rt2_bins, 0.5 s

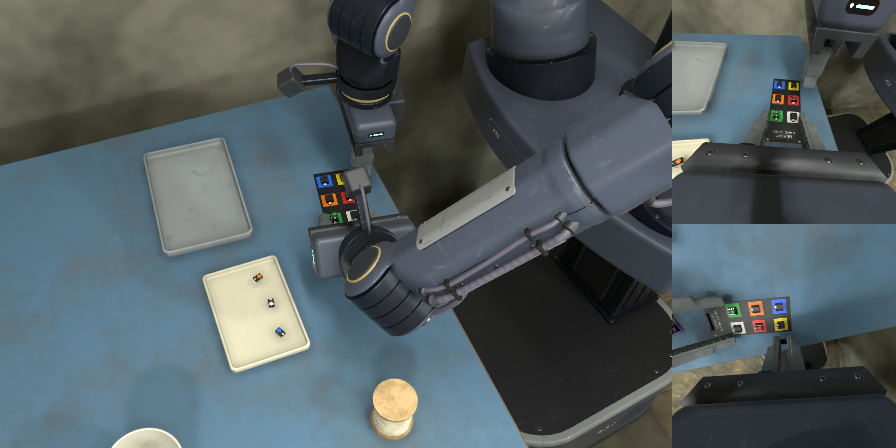R 405 -74 825, 0 0 -100, -28 -96 0, 9. L 464 -6 816, -23 -79 -57, -96 28 0, 42. Camera 736 463 1511, -30 -53 -79, -88 47 1

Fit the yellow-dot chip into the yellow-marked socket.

0 144 125 128 128 128 128 255 128 128 128 128 128 128 158
